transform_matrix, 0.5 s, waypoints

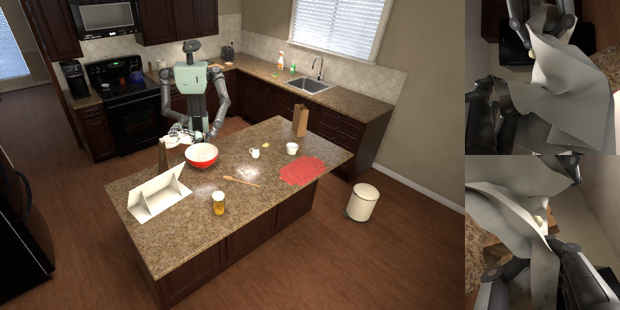R 678 -99 1151, 98 -19 -1, -4 -25 97, 0, tips 0 -19 142, 23 -5 144, 0 -1 147, -23 -4 144. L 742 -3 1148, 22 -97 -9, 5 10 -99, 0, tips 0 8 143, 23 -78 145, 0 -3 146, -23 -78 145. Base. Camera 2543 367 2303, -81 1 -59, 1 100 0
right matrix: 0.187 -0.038 0.982 0.678 0.950 -0.249 -0.190 -0.099 0.252 0.968 -0.011 1.151; gripper: 0.000; thumb: 0.000 -0.019 0.142; index: 0.023 -0.005 0.144; middle: 0.000 -0.001 0.147; ring: -0.023 -0.004 0.144
left matrix: -0.974 0.045 0.221 0.742 -0.216 0.097 -0.971 -0.003 -0.066 -0.994 -0.085 1.148; gripper: 0.000; thumb: 0.000 0.008 0.143; index: 0.023 -0.078 0.145; middle: 0.000 -0.003 0.146; ring: -0.023 -0.078 0.145
base: 0.000 0.000 0.000

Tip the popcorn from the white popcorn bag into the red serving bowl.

right matrix: 0.185 -0.038 0.982 0.678 0.950 -0.249 -0.189 -0.099 0.252 0.968 -0.010 1.151; thumb: 0.000 -0.012 0.140; index: 0.023 -0.008 0.143; middle: 0.000 -0.009 0.143; ring: -0.023 -0.007 0.143
left matrix: -0.962 0.154 0.225 0.741 -0.208 0.122 -0.971 -0.015 -0.177 -0.981 -0.086 1.148; thumb: 0.000 -0.017 0.128; middle: 0.000 0.034 0.118
